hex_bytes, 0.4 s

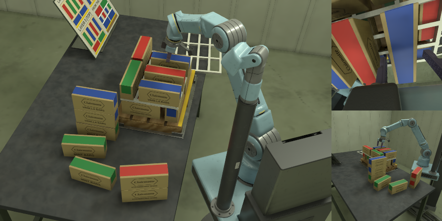R 41 1101 1420, -16 99 3, 21 0 98, 72. Base. Camera 2072, 2 71 70, 100 -3 0

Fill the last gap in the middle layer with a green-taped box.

A1353155C80B7AF7BB002800800800
